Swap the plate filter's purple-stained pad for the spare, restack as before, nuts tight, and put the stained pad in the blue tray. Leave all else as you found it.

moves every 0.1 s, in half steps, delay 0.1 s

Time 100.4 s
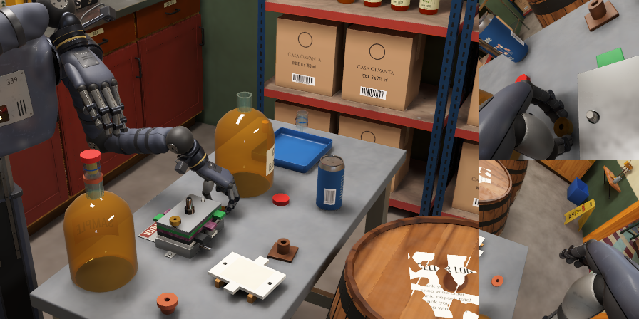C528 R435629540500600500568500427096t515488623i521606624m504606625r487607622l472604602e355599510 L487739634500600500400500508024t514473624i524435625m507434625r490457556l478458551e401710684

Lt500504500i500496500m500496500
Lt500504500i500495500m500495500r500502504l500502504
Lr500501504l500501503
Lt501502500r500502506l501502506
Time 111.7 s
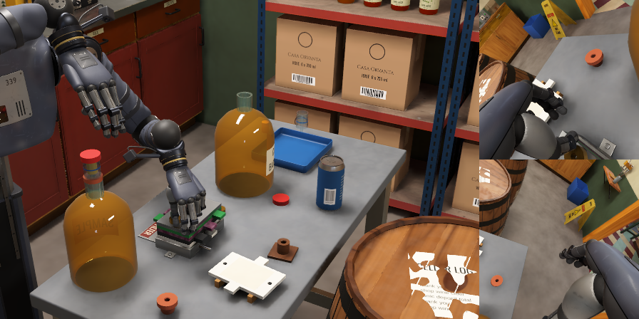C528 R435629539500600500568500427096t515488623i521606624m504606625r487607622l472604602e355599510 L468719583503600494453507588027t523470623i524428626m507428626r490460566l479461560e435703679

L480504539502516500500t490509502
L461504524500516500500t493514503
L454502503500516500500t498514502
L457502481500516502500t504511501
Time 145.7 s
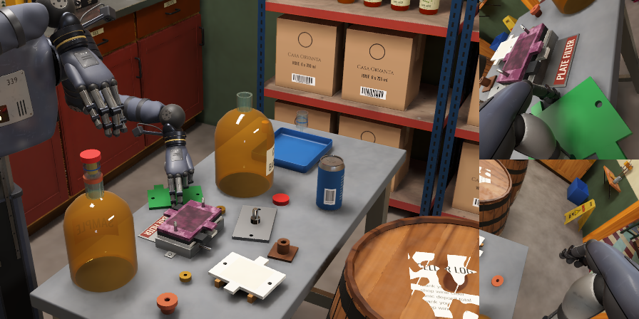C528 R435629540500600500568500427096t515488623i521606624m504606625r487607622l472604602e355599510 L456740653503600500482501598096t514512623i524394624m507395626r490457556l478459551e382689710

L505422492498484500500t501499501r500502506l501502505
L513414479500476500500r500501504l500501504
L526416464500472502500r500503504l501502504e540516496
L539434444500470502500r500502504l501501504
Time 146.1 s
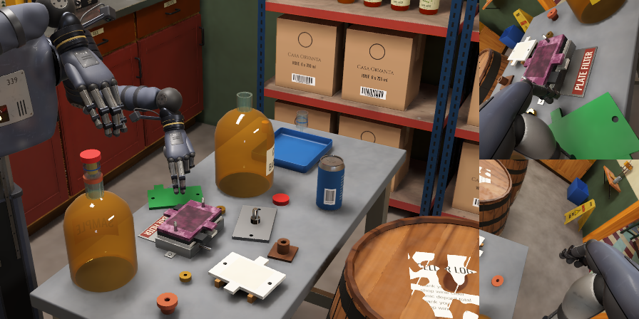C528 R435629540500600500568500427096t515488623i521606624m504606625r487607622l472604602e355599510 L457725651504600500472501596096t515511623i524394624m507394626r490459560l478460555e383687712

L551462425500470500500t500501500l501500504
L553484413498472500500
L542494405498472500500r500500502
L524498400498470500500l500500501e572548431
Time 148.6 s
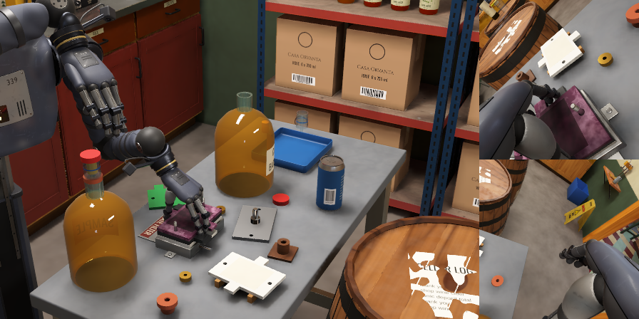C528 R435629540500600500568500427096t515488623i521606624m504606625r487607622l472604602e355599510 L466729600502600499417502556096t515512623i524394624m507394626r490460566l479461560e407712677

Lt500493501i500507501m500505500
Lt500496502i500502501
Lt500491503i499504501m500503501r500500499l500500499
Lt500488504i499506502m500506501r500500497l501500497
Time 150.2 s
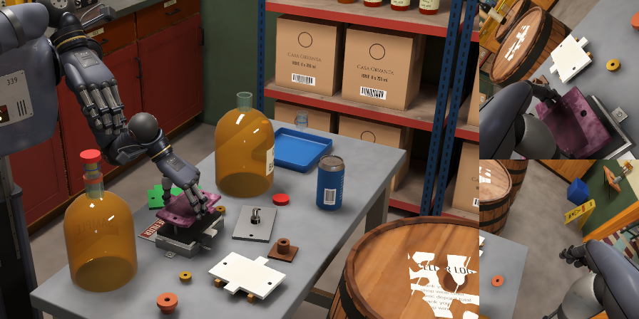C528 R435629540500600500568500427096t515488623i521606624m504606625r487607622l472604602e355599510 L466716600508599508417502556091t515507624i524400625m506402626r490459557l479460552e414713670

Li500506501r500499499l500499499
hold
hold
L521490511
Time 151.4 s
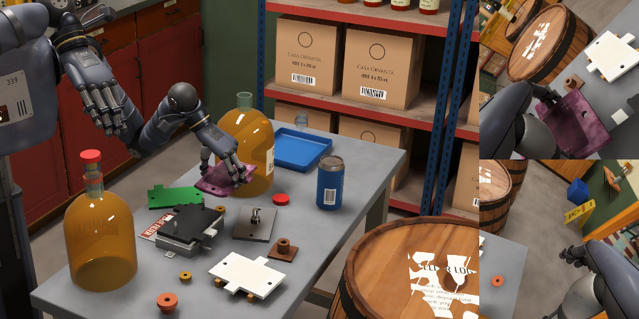C528 R435629540500600500568500427096t515488623i521606624m504606625r487607622l472604602e355599510 L489703612507599508417502556090t515507625i524401626m506402626r490458556l478459551e433707671

L581460543
L579462547
L575462553500500498500
L570466560t499491502m501504500r500499499l500499500
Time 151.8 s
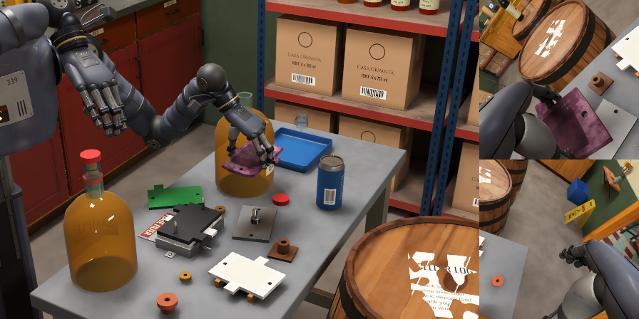C528 R436629540500600500568500427096t515488623i521606624m504606625r487607622l472604602e355599510 L508693623507599508417502556090t515507625i524401626m506402626r490458556l478459551e444700673

L566470566
L561476574
L553480581
L545486587
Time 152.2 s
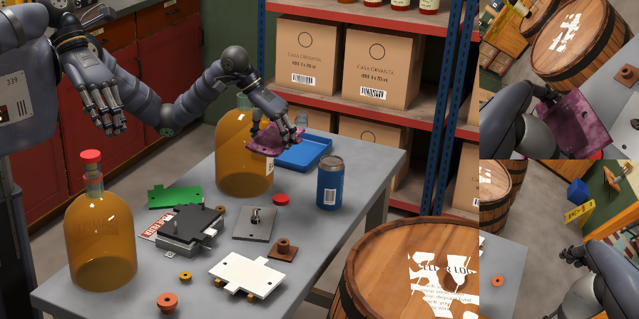C528 R435629540500600500568500427096t515488623i521606624m504606625r487607622l472604602e355599510 L523687637508599508417502556090t514507625i524402626m507403626r490457556l478458551e451693677

L538492592
L530498594
L526502595t501491502m499504500
L522506595
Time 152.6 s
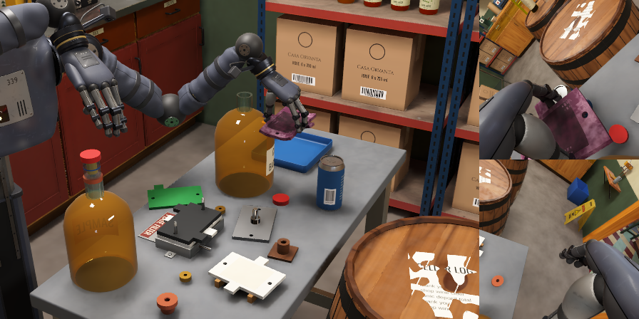C528 R436629540500600500568500427096t515488623i521606624m504606625r487607622l472604602e355599510 L530685654508599507417503556090t514507625i524402626m507403626r490457556l478458551e451688684

L518512597
L516518595
L516526595
L516536591
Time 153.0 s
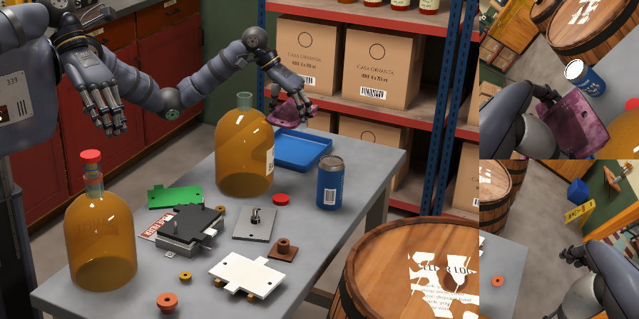C528 R436629540500600500568500427096t515488623i521606624m504606625r487607622l472604602e355599510 L535687677508599507417503556090t514507625i524402626m506403626r490457556l478458551e450686689

L515542587
L513552581
L511560575502502500500
L508570570
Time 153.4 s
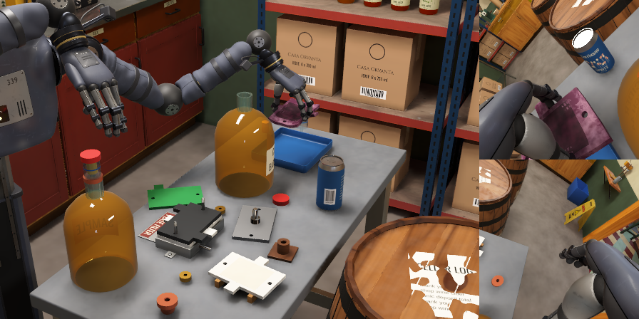C528 R435629540500600500568500427096t515488623i521606624m504606625r487607622l472604602e355599510 L538696696508599507417503556090t514507625i524402626m506403626r490457556l478458551e448684693

L508574564t502491502
L506580558
L505580552
L504572538500502500500
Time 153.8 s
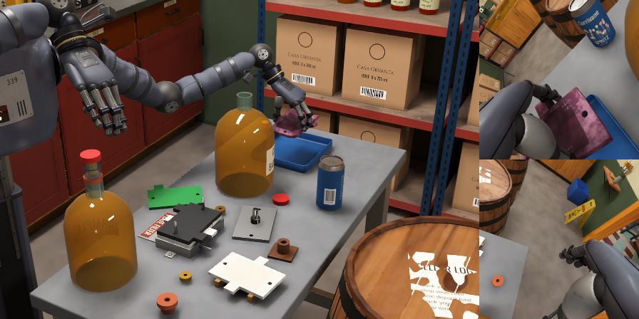C528 R435629540500600500568500427096t515488623i521606624m504606625r487607622l472604602e355599510 L540712710508599507418502557089t516506625i524402626m506403626r490457556l478458551e447684695

L501558522t499492502
L501534510
hold
hold
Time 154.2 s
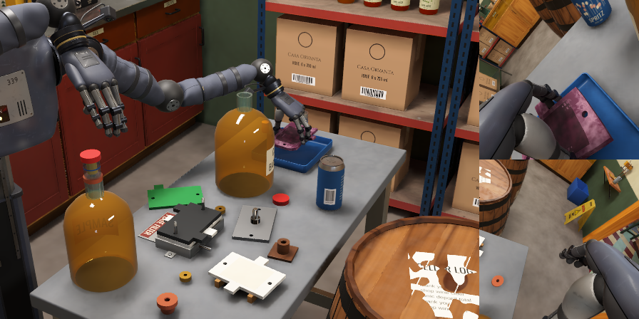C528 R436629540500600500568500427096t515488623i521606624m504606625r487607622l472604602e355599510 L540725716508599507419502558090t515507625i524402626m506403626r490457556l478458551e448683695

hold
hold
hold
L496520500
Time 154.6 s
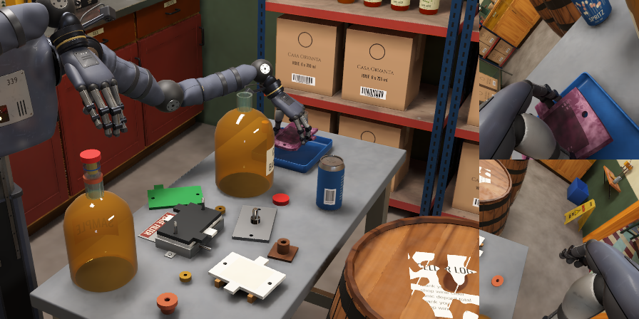C528 R435629540500600500568500427096t515488623i521606624m504606625r487607622l472604602e355599510 L540725716508599507419502558090t515507625i524402626m506403626r490457556l478458551e448683695

L494540500496500502500
L496554502492500504500
L502552504492500506500
L502544502492500506500
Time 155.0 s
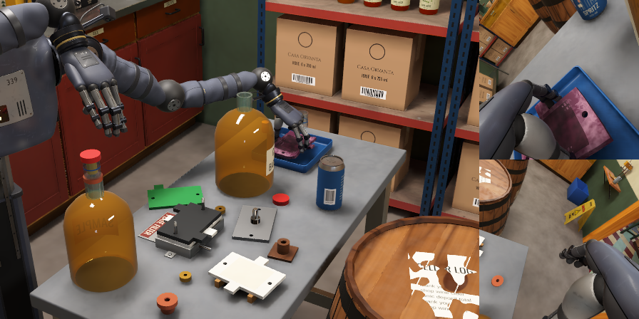C528 R435629540500600500568500427096t515488623i521606624m504606625r487607622l472604602e355599510 L540734716506600504419503558090t515507625i524402626m506403626r490457556l478458551e449682694

L500532500
L500516500498498502500
hold
L498500500500500500500
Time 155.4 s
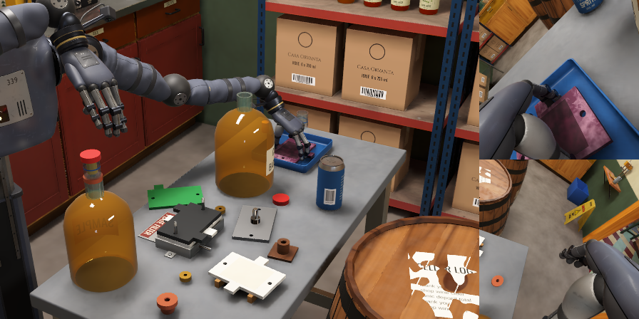C528 R435629540500600500568500427096t515488623i521606624m504606625r487607622l472604602e355599510 L540739716503600501418502557093t515509624i524401626m506402625r490457556l478458551e454678694

hold
L500502500
hold
hold
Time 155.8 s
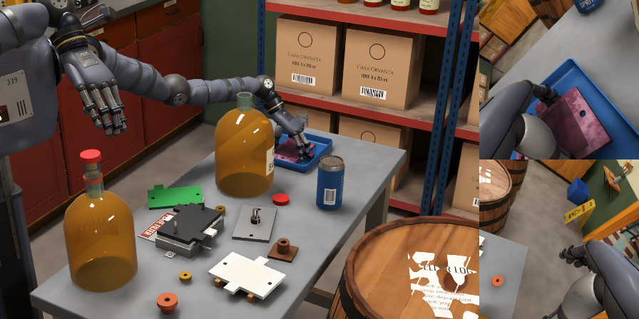C528 R435629540500600500568500427096t515488623i521606624m504606625r487607622l472604602e355599510 L540739716503600501418502558093t515509624i524401626m506402625r490457556l478458551e454678694

Lt501493502i499504501m500504500
Lt500498501i500501500m500501500
Lt500501500i500499500m500499500
Lt500502499i500498500m500498500
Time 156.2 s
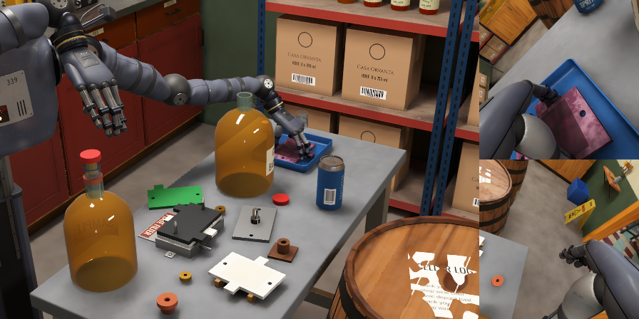C528 R435629540500600500568500427096t515488623i521606624m504606625r487607622l472604602e355599510 L540739716503600501418502558094t515510624i524400625m506401625r490457556l478458551e454678694

Lt500502499m500497500
Li500497499m500496500
Li500497499m500495500r500501501l500501501
Lr500501502l500500503
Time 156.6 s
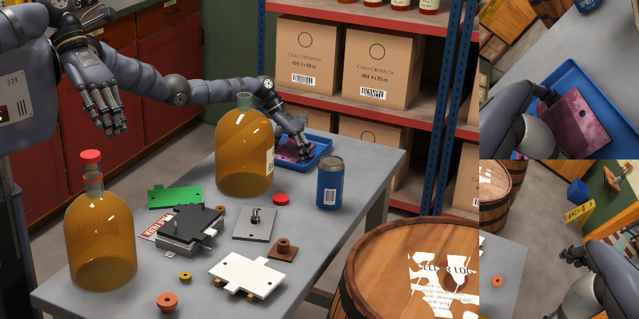C528 R435629540500600500568500427096t515488623i521606624m504606625r487607622l472604602e355599510 L540740716503600501418502558096t515512623i524397625m506397625r490457556l478458551e454678694

Lr500501505l500501504
Li500499500r500501504l501502506
Lr500501506
Lr500501505l500500502
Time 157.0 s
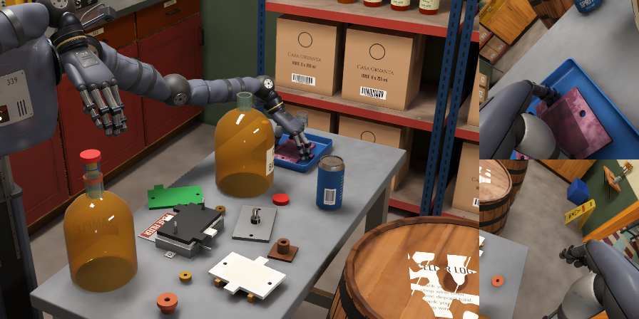C528 R436629540500600500568500427096t515488623i521606624m504606625r487607622l472604602e355599510 L540740716503600501418502558096t515512623i524394624m506395625r490459561l478460556e454678694

Lr500501504l500500502
Lr500500502
L500496500r500500501l501501502
L500478500500502500500
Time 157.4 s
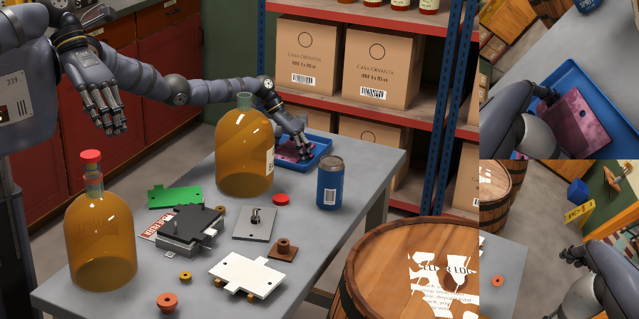C528 R435629540500600500568500427096t515488623i521606624m504606625r487607622l472604602e355599510 L540740716503600501418502558096t515512623i524394624m506395625r490460565l478460559e454678694

L498454500500506500500
L498430500500518500500
L498412500500528500500
L500398500500534500500
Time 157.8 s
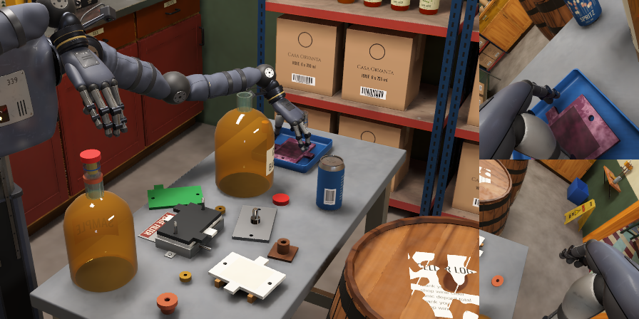C528 R435629540500600500568500427096t515488623i521606624m504606625r487607622l472604602e355599510 L540728716503600501424502565096t515512623i524394624m506395625r490460566l479461560e453676695

L500396496498538500500
L499404486498540502500
L498416474500538502500
L500430460500538500500
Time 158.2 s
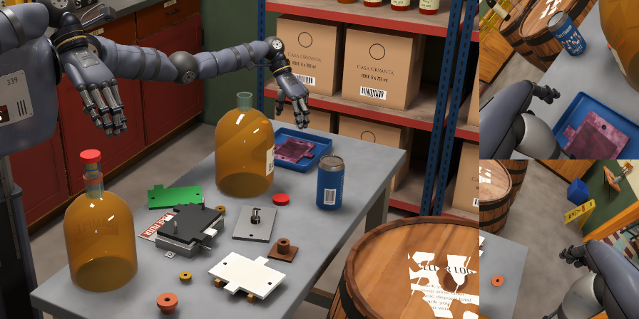C528 R435629540500600500568500427096t515488623i521606624m504606625r487607622l472604602e355599510 L540708714503600499445502583096t515512623i524394624m506395625r490460566l479461560e460662698

L501444446498538500500
L502458430498538500500
L503472416500538500500
L504486404500538500500
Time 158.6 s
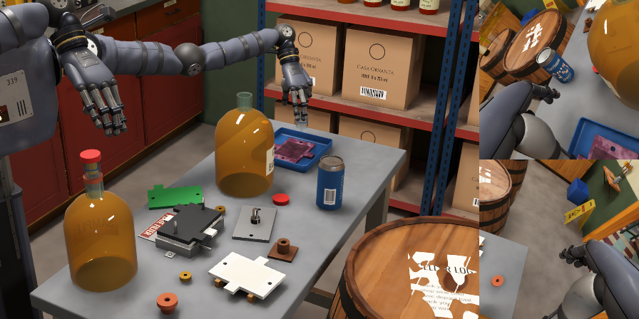C528 R435629540500600500568500427096t515488623i521606624m504606625r487607622l472604602e355599510 L540696701503600499470502595096t515512623i524394624m506395625r490460566l479461560e465655695

L504496396498538500500
L503498392498538502500
L503500390500538502500
L503500390500538500500
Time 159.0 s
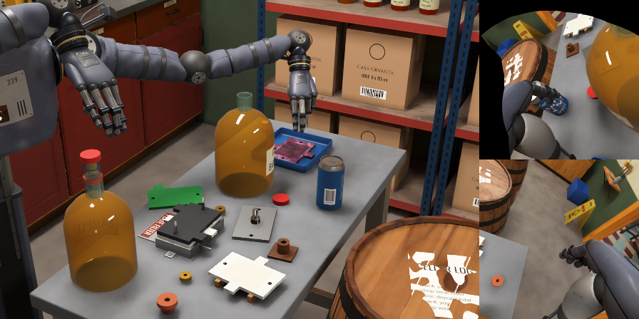C528 R436629540500600500568500427096t515488623i521606624m504606625r487607622l472604602e355599510 L541695682502600498495502600096t515512623i524394624m506395625r490460566l479461560e469658686

L503500390498538500500
L503498392498536500500
L501498392498536500500
L495500392500534500500
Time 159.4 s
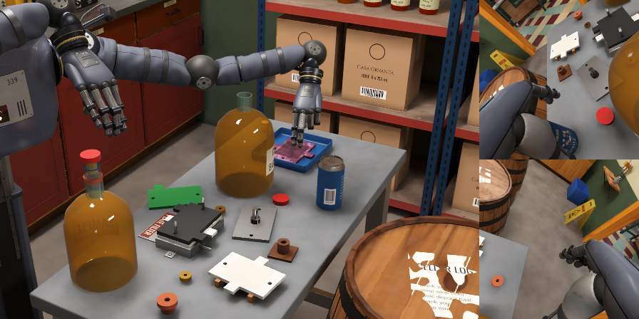C528 R436629540500600500568500427096t515488623i521606624m504606625r487607622l472604602e355599510 L542695658501600498523502597096t515512623i524394624m506395625r490460566l479461560e475656672

L489500392500532500500
L479500393500528500500
L471500396500522500500
L462500398500516500500
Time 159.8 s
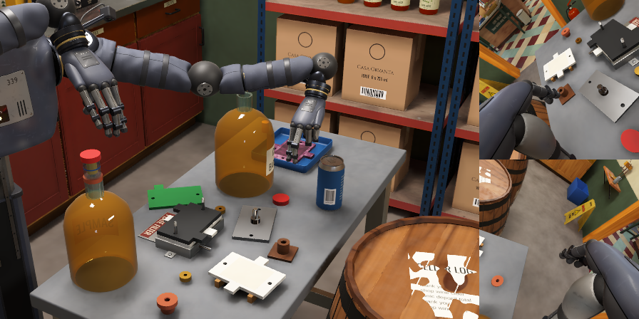C528 R436629540500600500568500427096t515488623i521606624m504606625r487607622l472604602e355599510 L540695632501600498547501588096t515512623i524394624m506395625r490460566l479461560e478655658

L456500401498512500500
L448500405498510500500e480552475
L444500407e481546489
L440500408500504502500e484534499
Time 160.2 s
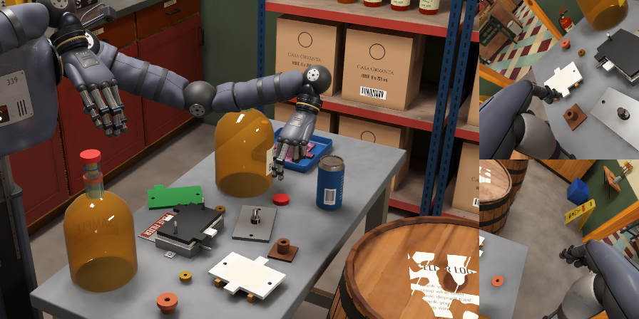C528 R436629540500600500568500427096t515488623i521606624m504606625r487607622l472604602e355599510 L530695611501600498555501584096t515512623i524394624m506395625r490460566l479461560e475666650

L438500408498504502500e490522501
L440500410498504502500e494512500
L440500410498504500500e498506496
L440502408500504500500e497508480
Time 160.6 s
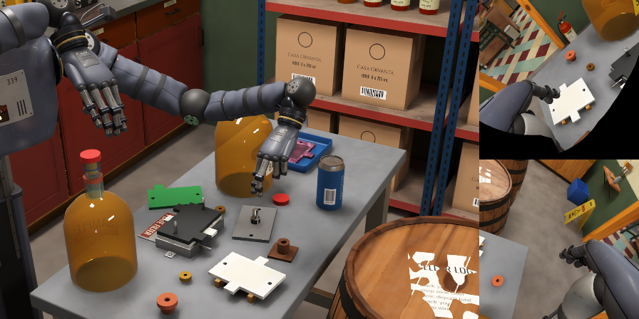C528 R435629540500600500568500427096t515488623i521606624m504606625r487607622l472604602e355599510 L518695591501600498557501582096t515512623i524394624m506395625r490460566l479461560e472671650

L442506407500504502500
L444518411498504502500
L447534417498506500500
L458562432500506500500
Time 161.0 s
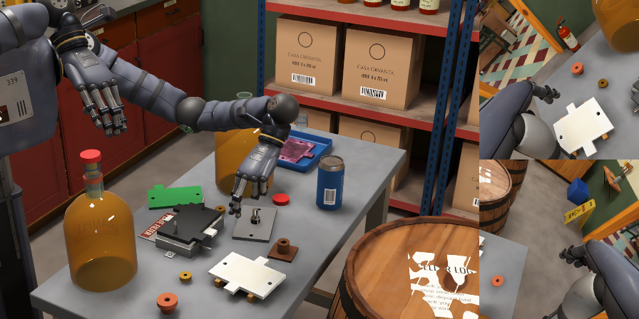C528 R435629540500600500568500427096t515488623i521606624m504606625r487607622l472604602e355599510 L505698572500600498560502580096t515512623i524394624m506395625r490460566l479461560e471674643

L469584450500506500500
L482600473498504500500
L491604489498504500500
L498596496500504500500
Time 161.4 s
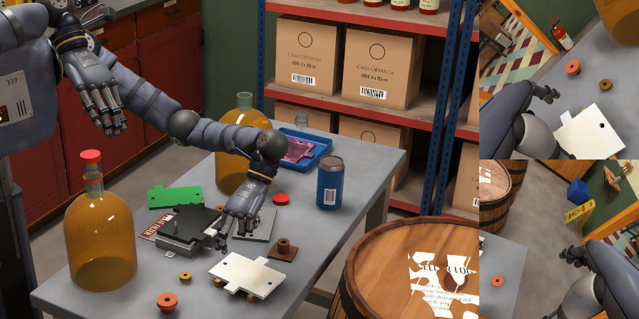C528 R435629540500600500568500427096t515488623i521606624m504606625r487607622l472604602e355599510 L500713563500600498563502578096t515512623i524394624m506395625r490460566l479461560e466680636

L500580500
L500548500500502498500
hold
hold
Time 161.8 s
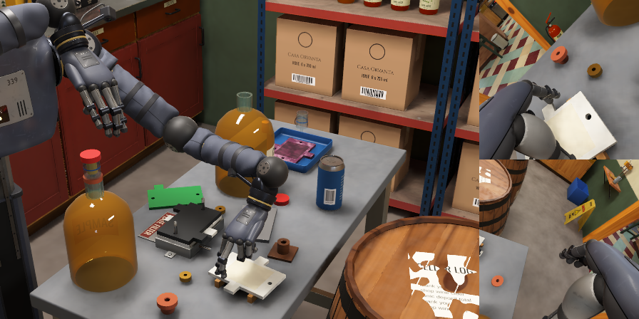C528 R436629540500600500568500427096t515488623i521606624m504606625r487607622l472604602e355599510 L500730562500600498565502576096t515512623i524394624m506395625r490460566l479461560e463684634

hold
hold
hold
L500512500
L500526500
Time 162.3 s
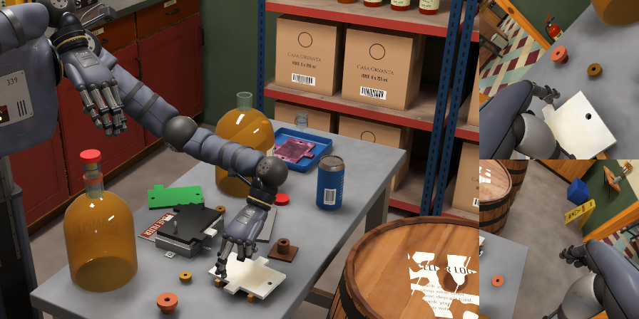C528 R435629540500600500568500427096t515488623i521606624m504606625r487607622l472604602e355599510 L500730562500600498565501576096t515512623i524394624m506395625r490460566l479461560e463684634

L498530500
L498524500
L500514500
hold
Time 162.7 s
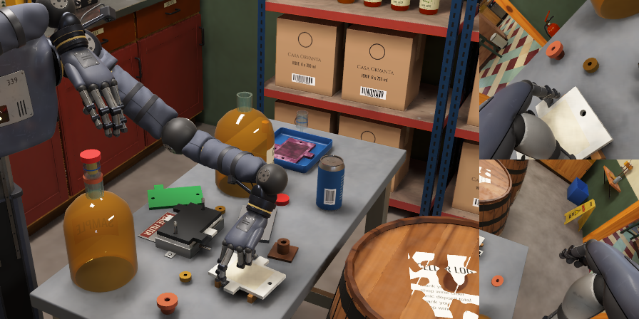C528 R435629540500600500568500427096t515488623i521606624m504606625r487607622l472604602e355599510 L500735562500600498565501576096t515512623i524394624m506395625r490460566l479461560e462685633

hold
hold
Lt500491502i500508501m500508500
Li500510501m500510500
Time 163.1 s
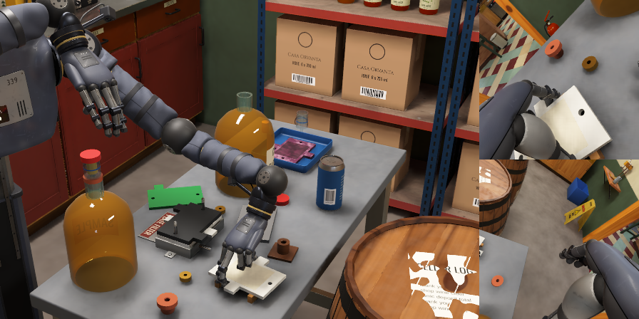C528 R435629540500600500568500427096t515488623i521606624m504606625r487607622l472604602e355599510 L500736562500600498565501576096t515512623i524395624m506395625r490460566l479461560e462685633

Li500506500m500505500
Lt501497502i500501501m500499500
Lt501491503i500502501m500501500r500500498l500500498
Li499505502m500503501r500500497
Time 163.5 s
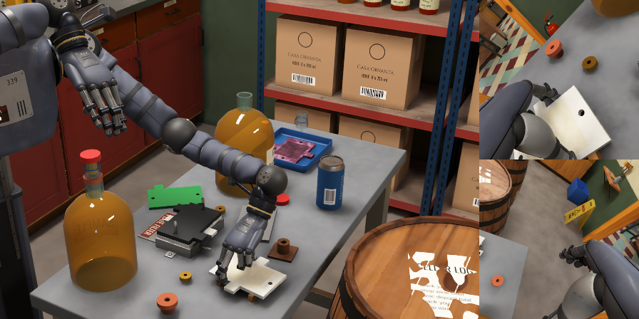C528 R435629540500600500568500427096t515488623i521606624m504606625r487607622l472604602e355599510 L500736562500600498565501576095t515509624i524398625m506399625r490460566l479461560e462685633

L498494500496500496500l501500497
L498480502489500489500m500504500r500500497
L496468504487496487500t499494502r500500497l501499497
L494460506492486493500
